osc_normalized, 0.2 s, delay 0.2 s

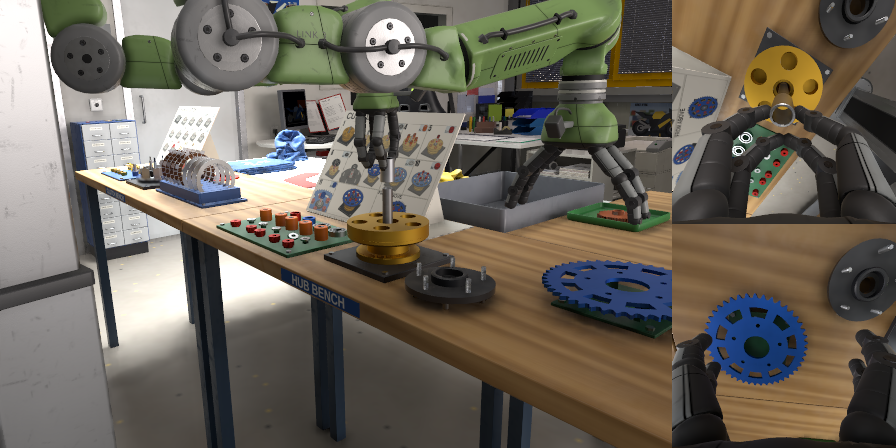R 506 -413 1002, 0 -1 -100, 0 100 -1, 126, tips 18 -85 140, 18 85 140, -18 85 140, -18 -85 140. L 512 -48 1044, 0 0 -100, -95 -31 0, 21, tips 18 17 146, 18 -21 146, -18 -5 145, -18 5 145. Base. Camera -272 -695 1183, 70 67 -25, 69 -72 -3

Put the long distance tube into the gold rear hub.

[0.000, 0.000, 0.000, 0.000, 0.000, 0.000, -1.00, 0.000, 0.000, 0.000, 0.000, 0.000, 0.000, 0.000, 0.000, 0.000, 0.000, 0.000, 0.000, -0.002, 0.003, -0.073, 0.000, 0.000, 0.000, 0.89, 0.000, 0.000, 0.000, 0.000, 0.000, 0.000, 0.000, 0.000, 0.000, 0.000, 0.000, 0.000, 0.000, 0.000, 0.000]
